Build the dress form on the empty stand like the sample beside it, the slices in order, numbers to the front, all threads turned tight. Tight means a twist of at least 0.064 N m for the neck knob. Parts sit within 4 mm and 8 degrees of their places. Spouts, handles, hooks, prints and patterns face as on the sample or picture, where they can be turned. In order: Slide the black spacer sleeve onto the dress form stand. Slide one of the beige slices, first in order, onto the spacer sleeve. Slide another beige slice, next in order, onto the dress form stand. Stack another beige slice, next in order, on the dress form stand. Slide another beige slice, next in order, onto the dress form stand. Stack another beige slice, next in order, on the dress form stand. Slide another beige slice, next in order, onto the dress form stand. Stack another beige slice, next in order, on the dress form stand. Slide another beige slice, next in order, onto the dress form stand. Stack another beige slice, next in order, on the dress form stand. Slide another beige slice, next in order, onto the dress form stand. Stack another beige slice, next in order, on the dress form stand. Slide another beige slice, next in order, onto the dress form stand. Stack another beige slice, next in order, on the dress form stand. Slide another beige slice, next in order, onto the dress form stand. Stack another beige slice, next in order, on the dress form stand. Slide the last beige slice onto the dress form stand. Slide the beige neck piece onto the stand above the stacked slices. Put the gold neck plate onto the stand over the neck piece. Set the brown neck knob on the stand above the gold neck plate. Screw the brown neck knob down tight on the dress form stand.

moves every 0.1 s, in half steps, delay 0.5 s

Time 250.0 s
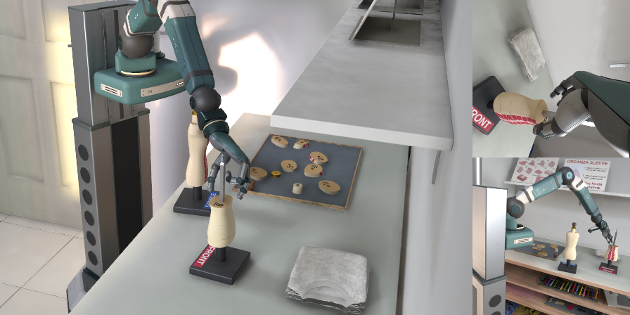C525 R503665559476580445591499459042t515508625i515586625m506544578e456565656

R549522597512492498500
R549524597514494497500
R547526598514494497500
R543526599516494496500
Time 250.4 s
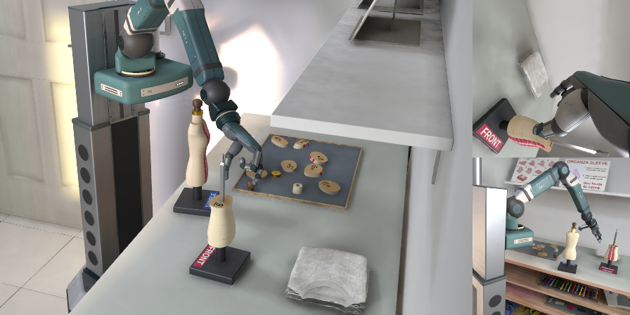C525 R512666578482581445595499467042t515508625i515586625m506543574e459559663

R540526601516496496500
R536528602515496494500
R534530603515498494500
R534530603518498496500
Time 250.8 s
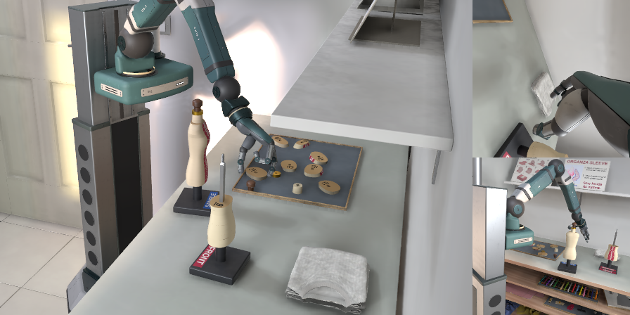C525 R523671598487586451596499473042t515508625i515586625m506543574e464556670

R534530603518498496500
R532530603516498496500
R532530603516496496500
R532528603516496496500
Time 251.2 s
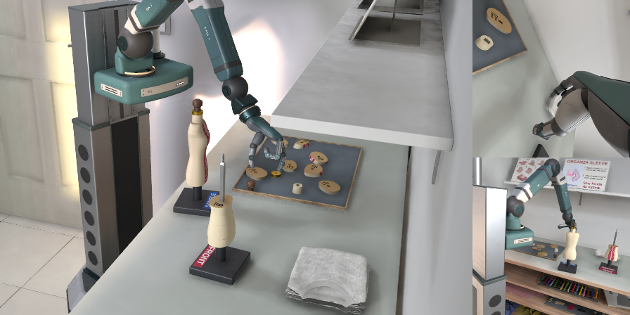C525 R531678623492592462597499476042t515508625i515586625m506543574e470555678

R533528605516496498500
R533528605516496498500
R535526604514494497500
R535528604512492498500
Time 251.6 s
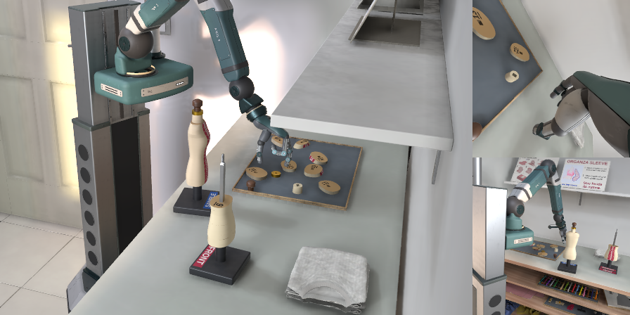C525 R537684642495596472597499477042t515508625i515586625m506543574e474556683

R535530604512492498500
R534532603509490497500
R530538598507488497500
R524544583504488499500
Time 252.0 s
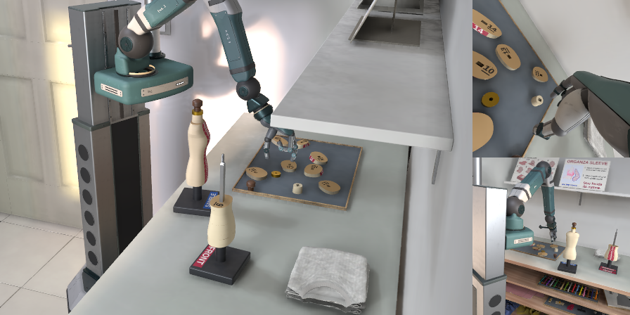C525 R544690664497598482598499480042t515508625i515586625m506543574e481558690

R519544563502488499500
R513540540500492500500
R508530521500496500500
R501516508
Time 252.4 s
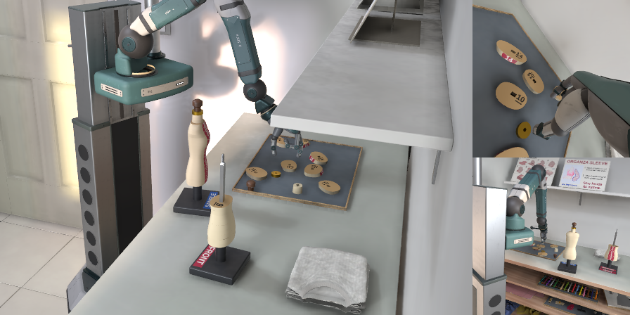C525 R551697685500599489599499487042t515508625i515586625m506543574e488562699

hold
R500500500
R500500500
R500502500
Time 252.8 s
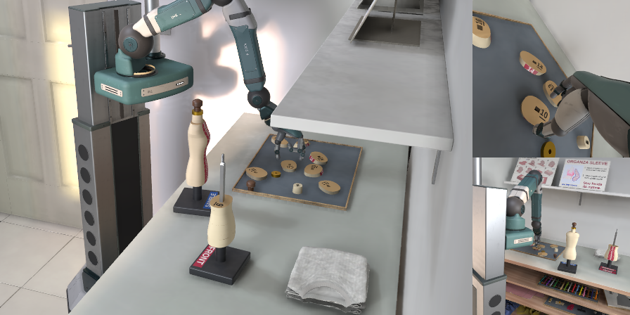C525 R555706696500600491600499494042t515508625i515586625m506543574e496571705

R500510500
R500518500
R500522500
R498520501t500504500i500495500
hold
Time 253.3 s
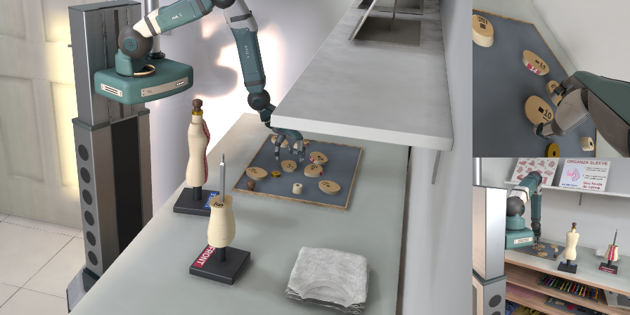C525 R555707697501600491600499495042t515508625i515586625m506543574e496572705

R500502500i500495500
Rt500503500i500495500
Rt500503500i500495500
Rt500503500i500495500
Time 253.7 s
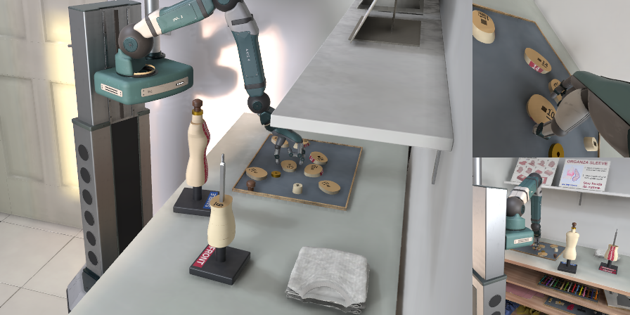C525 R555710697501600491600499494042t515508625i515586625m506543574e498574704

Rt500501500i500498500
Rt501503500i501497500m500500498
R500500500500498500500m500500497
R500500500494490500500t500504500i500496500m500500497
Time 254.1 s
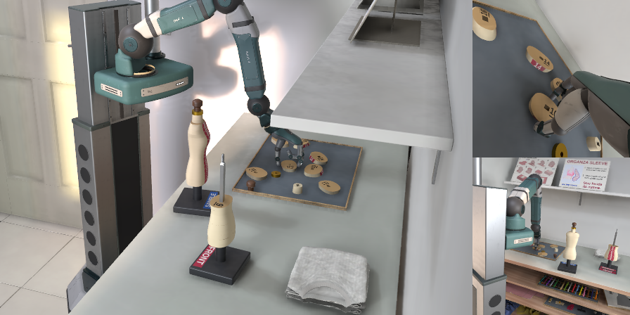C525 R555712697501600491600499495035t515512625i515580625m506543574e498575704

R499500503485480499500m500500497
R498502505476468498500t500505499m500500497
R496502508468458495500i501496499
R496502506463454492500
R494502507460454489500
R494504507458456484500
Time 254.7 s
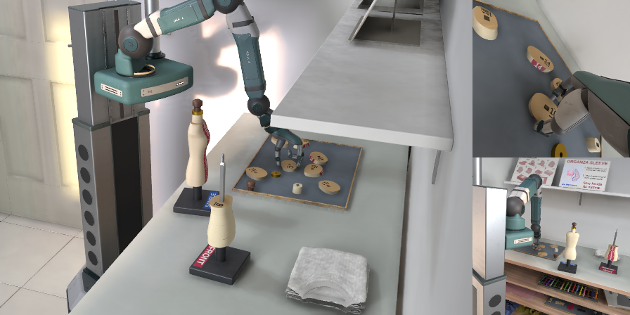C525 R555712697501599489600499497034t515512625i515578626m506543572e498575705

R493506505456458480500
R493506505457464476500
R493506503461470474500
R494506502471480479500
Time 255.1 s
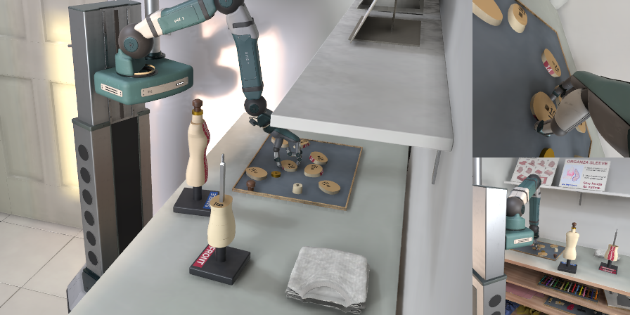C525 R555712697512593465595498530033t515513624i515578625m506544569e500577707

R496504501482488485500
R498500501494496496500
R502494499507504506500
R503492497515510512500
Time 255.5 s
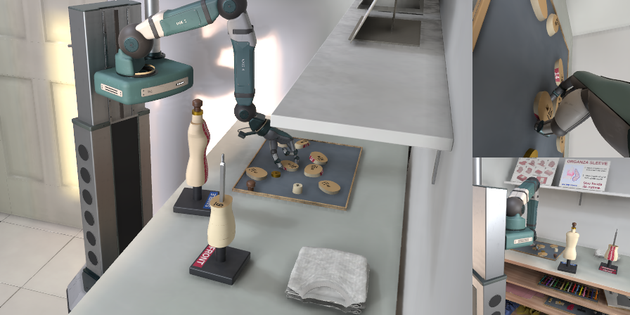C525 R555712698535577447584498554033t515513624i515578625m506543569e502582708

R503492497518512513500
R502492499517512511500
R502492499512508508500
R502486499506504504500
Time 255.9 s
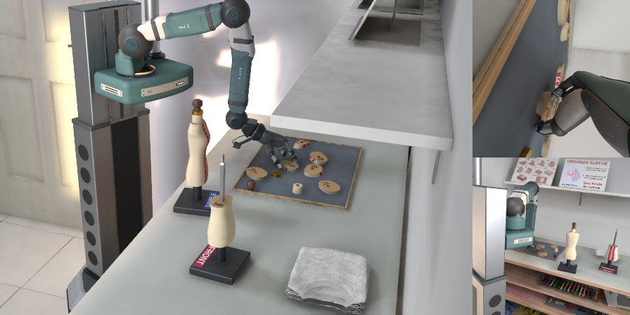C525 R554712698548565441578499562033t515513624i515578625m506543569e504586709

R500480500
R497478499
R499480498
R500488500
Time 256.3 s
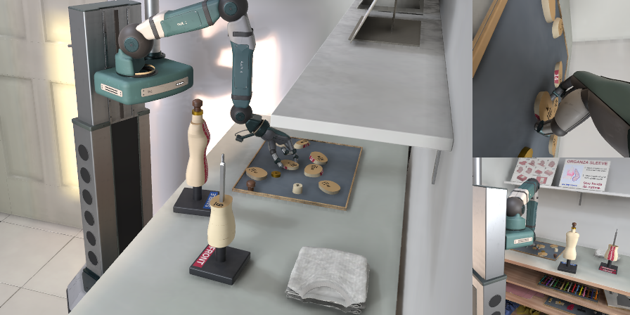C525 R554711698538576446583498556033t515513624i516578625m506543569e502581708

hold
R500500500
hold
R499498498
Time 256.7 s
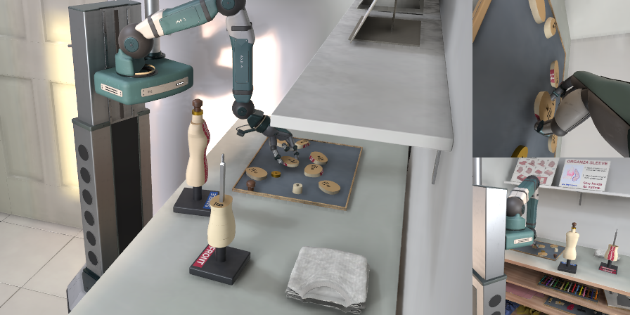C525 R554707698536577447584499555033t515513624i516578625m506543569e500578709

R499484498
R498468494500502500500
R494450483500504500500
R488436468501508502500
R482428447500512500500
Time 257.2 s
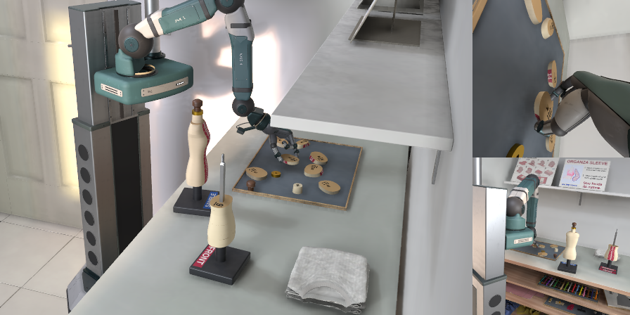C525 R554706698536577447584499555033t515513624i516578625m506543569e499576709

R475430428500516500500
R470440413500520500500
R469450405500522500500
R467456401500524500500
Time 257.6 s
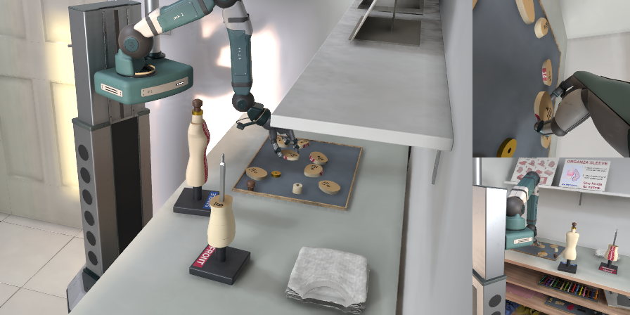C525 R554698695535577446585499553033t515513624i516578625m506543569e494567707

R467458399500524500500
R467458399500524500500
R467456399500524500500
R467456399500522500500
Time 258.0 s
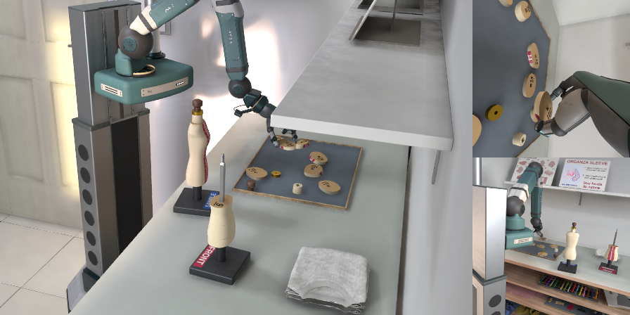C525 R549685682529577443590499544033t515513624i516578625m506543569e486558702

R467454399500522500500
R467454399500522500500
R467452401500522500500
R467450401500520500500
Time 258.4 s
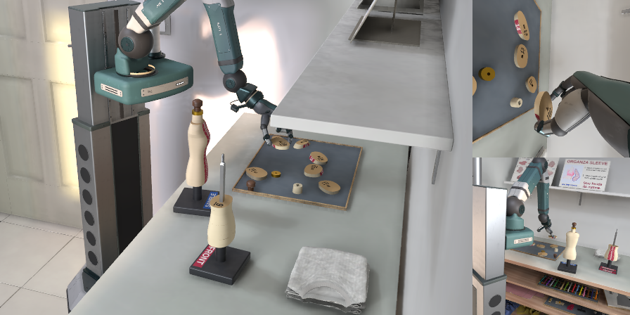C525 R542676662519577440596498528033t515513624i516578625m506543569e476551695

R467450401500520500500
R467450401500520500500
R466452404500518500500
R466452402498518501500
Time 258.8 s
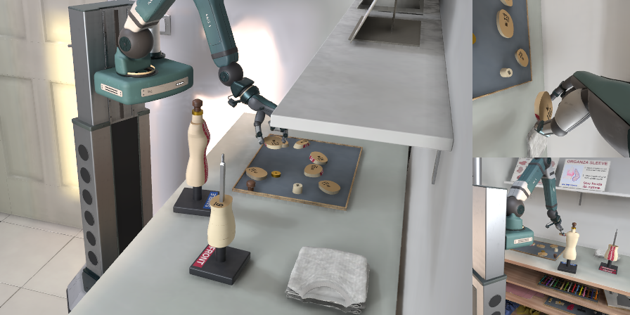C525 R535666641509578438599498511033t515513624i516578625m506543569e467546690

R466452402500518500500
R466454402500518500500
R466454402500518500500
R464456403500516500500
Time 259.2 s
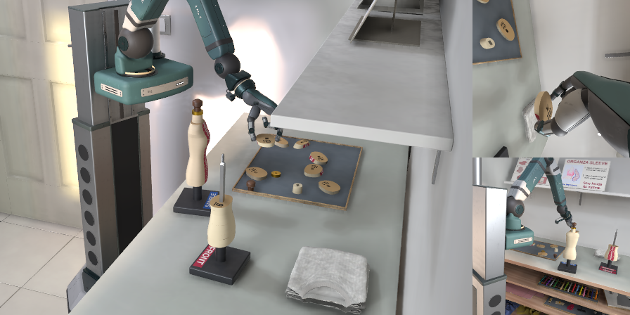C525 R528656621499578437600498496033t515513624i516578625m506543569e459543687

R464456403498516501500
R463458401497516499500
R460462399499516498500
R460468399500514500500
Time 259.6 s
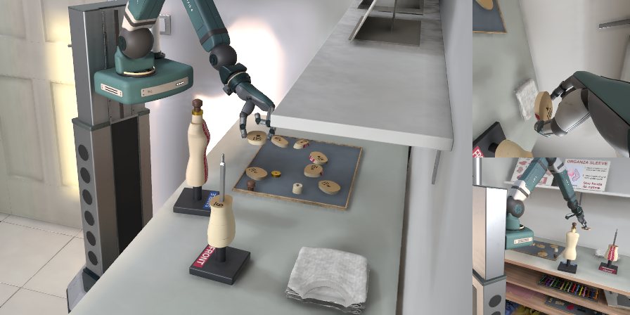C525 R521646600491578438599498483033t515513624i516578625m506543569e454543683

R463476401498514501500
R467486412498512501500
R470494426498510501500
R478498446
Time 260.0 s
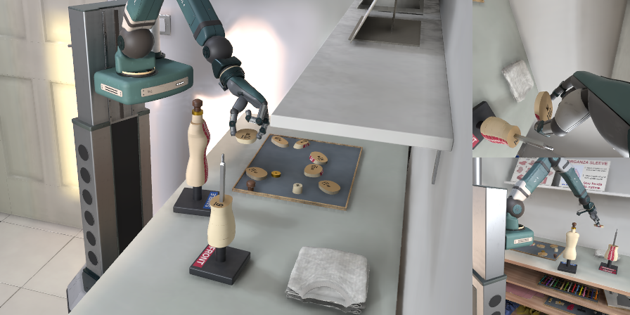C525 R513636580484578440596498471033t515513624i516578625m506543569e452545677

R487500466497504499500
R494500483
R496500495500502500500
hold
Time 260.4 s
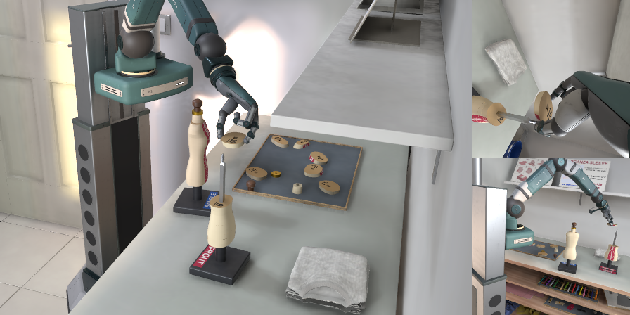C525 R505631557477578442592498461033t515513624i516578625m506543569e451552666

R501500502500500500500
hold
hold
R492500507
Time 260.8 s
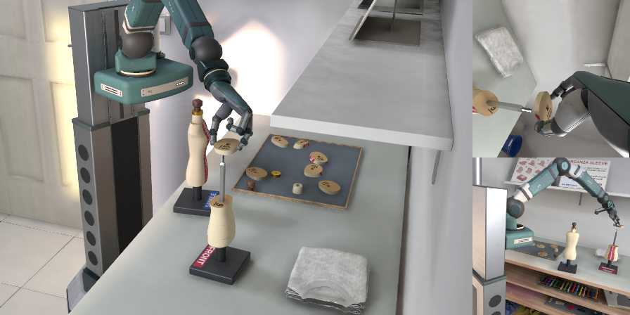C525 R502631551476578442591497459033t515513624i516578625m506543569e451555663

R485500512
R487506511
R492514507
R496518501
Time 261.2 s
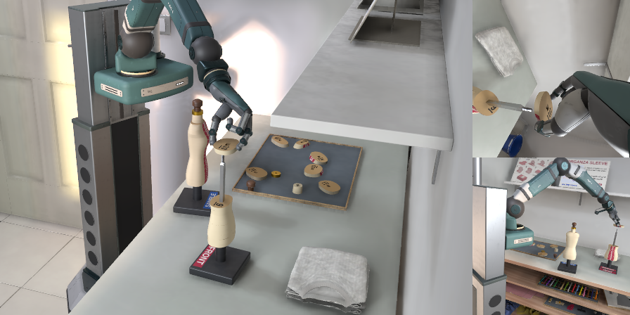C525 R502631551476578442591497458033t515513624i516578625m506543569e451555663

R498518501500500500500
R500516500
R500512500
R500506500
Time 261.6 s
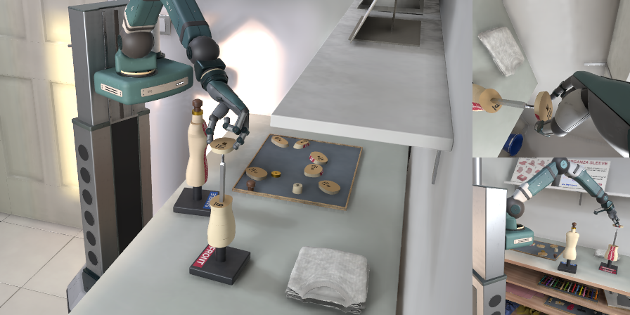C525 R500632553476578442591497458033t515513624i516578625m506543569e450553665

hold
hold
R500508500
R500516500
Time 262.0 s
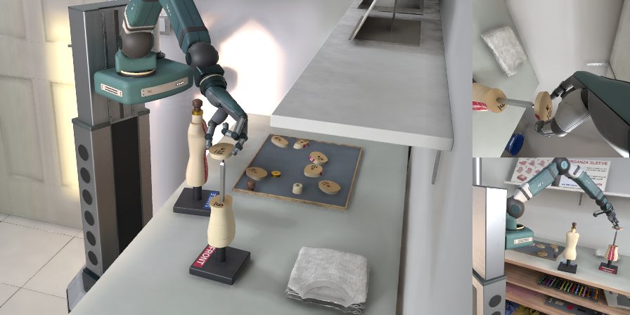C525 R500635553475578442591497458033t515513624i516578625m506543569e450554664

R500520500
R498518501
R498518501
R500520500
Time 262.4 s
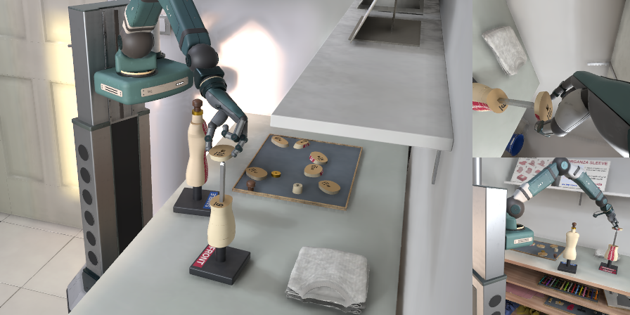C525 R500636553475578442591497458033t515513624i516578625m506543569e450554664

R500522500
R500528500
R500538500
R500548500
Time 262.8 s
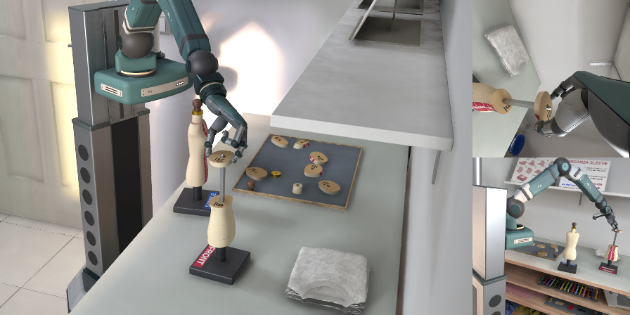C525 R499641553475578442591498458033t515513624i516578625m506543569e451556662

R500558500
R500562500
R500558500
R500550500
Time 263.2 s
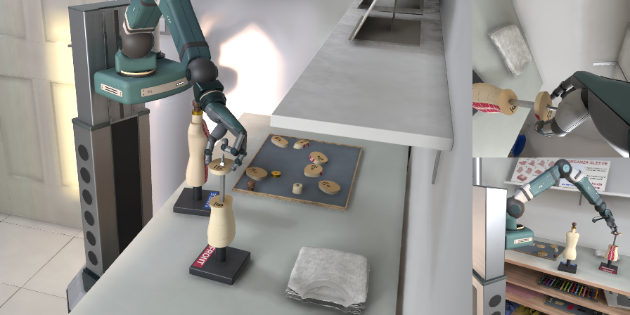C525 R499647553475578442591498458033t515513624i516578625m506543569e452558660

R500536500
R500524500
R500516500
R500512500t501503500i500496500
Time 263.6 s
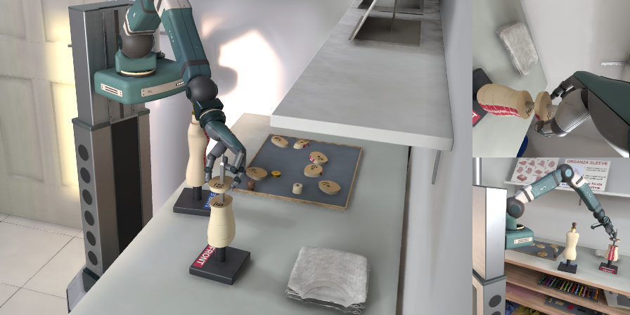C525 R499658553475578442591498458033t515513624i516578625m506544568e453562657

Rt500501500i500499500
Rt500499500i500501500
Rt500497500i500503500
Rt500495500i500505500
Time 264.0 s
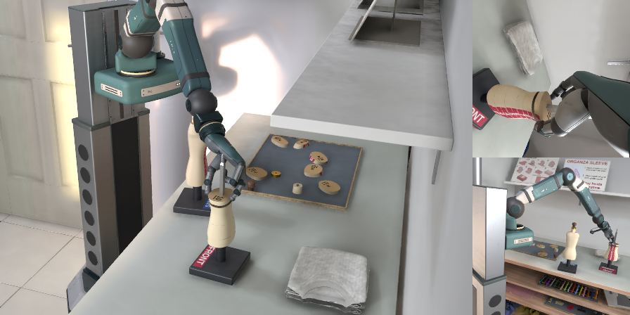C525 R499665553475578442591498458033t515513624i516578625m506544568e455567654

Rt500494500i500507500m500500502
Rt500496500m500499504
Rm500500505
hold
Rm500501504
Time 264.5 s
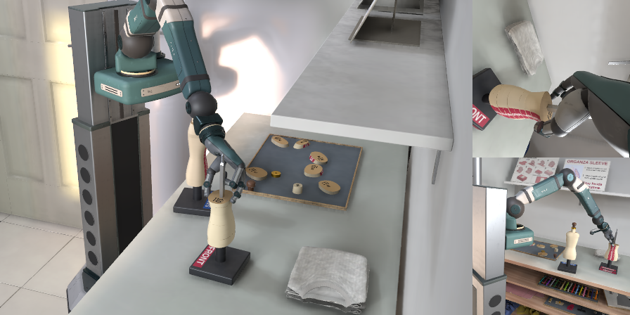C525 R499666553475578442591498458036t515511624i515580625m506544568e455567654

Rt500501500m500501504
hold
hold
R505490507t500506500i500494500m499500500
R509480518502498499500m500500499
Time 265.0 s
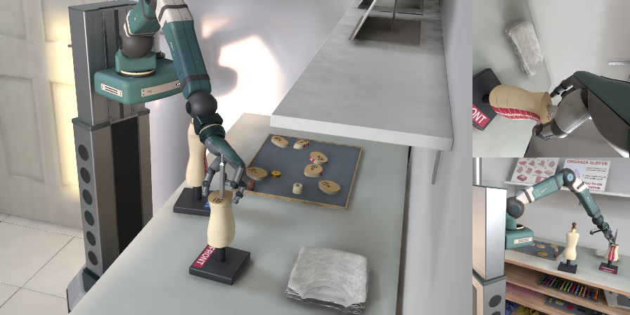C525 R499666553475578442591498458044t515506624i515587625m506543574e455567654

R516476537502496499500i500494500
R524478553500492500500t500504500i500495500m500500499
R537492565503490501500t500504500
R549508574505488502500t500504500
R556520577510488503500i500496500m500500499
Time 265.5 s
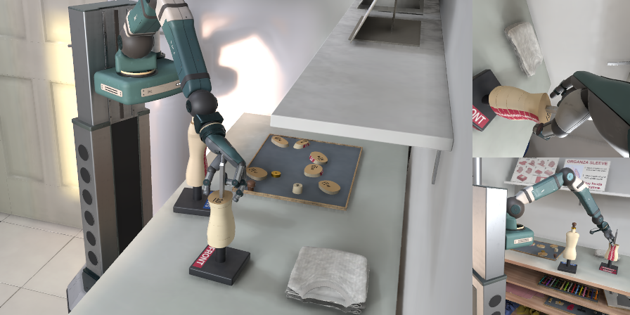C525 R500665554476578442591497458039t515509624i515584625m506544576e455567654

R564528581514488503500i500499500m501500500
R566530580518490504500t500503500i500496500m500500499
R568532579521492505500t500500501i500502500m500500501
R570532579524492506500i500502500
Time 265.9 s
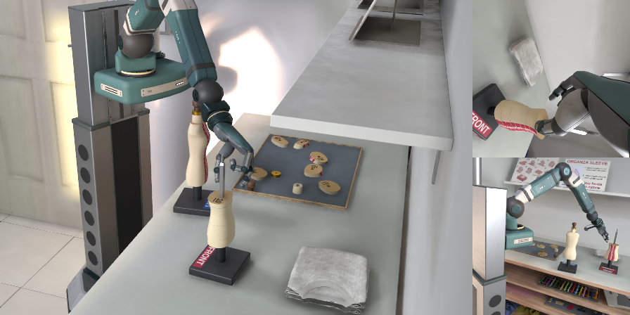C525 R508662568480579442594499465030t515515624i515578625m506544574e457559662

R570532580524494506500t500499500
R570532580524496508500
R570532579524498508500
R570532579526500507500
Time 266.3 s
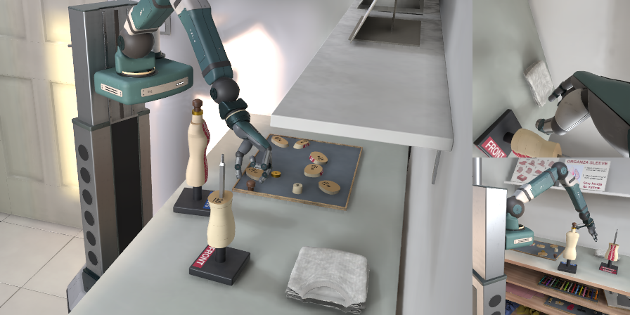C525 R519668583482584449596504472027t515517624i515575625m506544574e462559665

R570532580526504507500
R570532580524506508500
R572534578524510508500
R570534579524514508500
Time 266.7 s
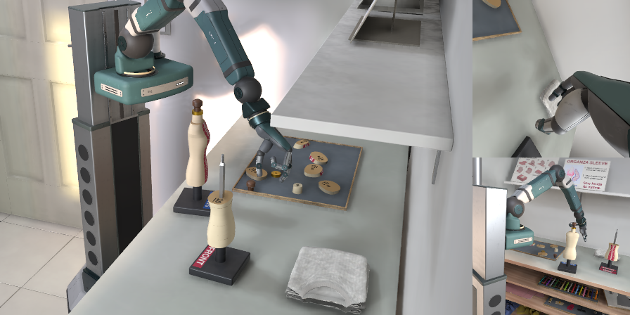C525 R534675600479591463597513478029t515517624i515577625m506544575e470562669

R570534579522518507500
R570534579521520505500
R567534577519524506500
R564538574517524504500
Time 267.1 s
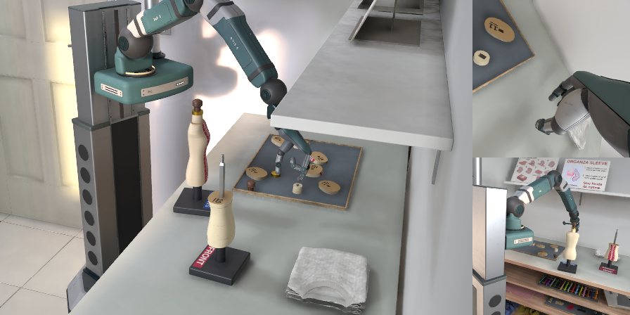C525 R550683619471595484594525477029t515516624i515577625m506544575e482571673

R560544569513524501500
R549550557509516501500
R535550542504508500500
R518542525502504499500
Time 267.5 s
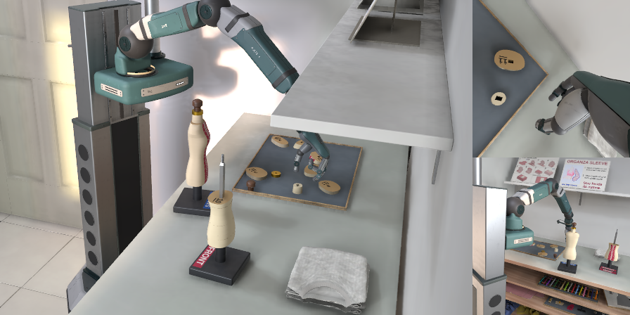C525 R563690634466594502590533470029t515516624i515577625m506544575e490580676

R509532512
R503516503
R500506500
hold
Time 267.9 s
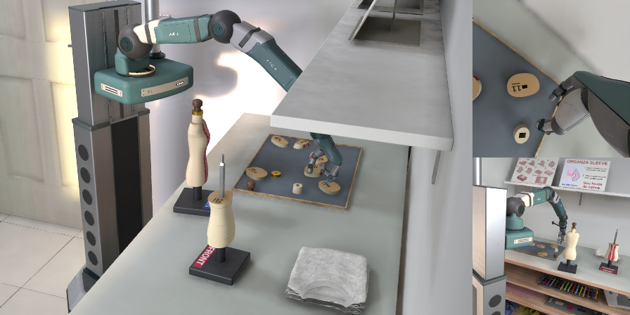C525 R575701649465592516584538461029t515516624i515577625m506544575e499596682

hold
hold
hold
R500502500
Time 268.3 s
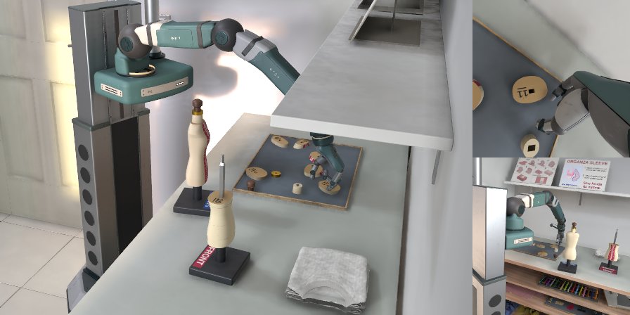C525 R576705650466593516584538460029t515516624i515577625m506544575e500599682

R500506500
R500514500
R500518500
R500518500
R500514500500498500500
R504506505
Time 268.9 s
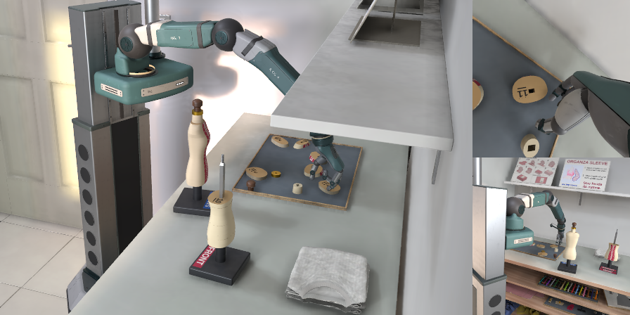C525 R576706650466593516584538460029t515516624i515577625m506544575e500600682

R510500509500498500500
R519500512500496500500
R530502517500496500500
R534502524500494500500
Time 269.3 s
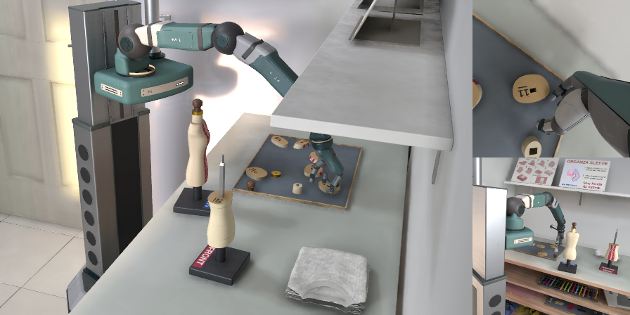C525 R576709650466593516584538460029t515516624i515577625m506544575e500602682

R535500530500494500500
R530500534500494500500
R523500534500494500500
R515500529500494500500
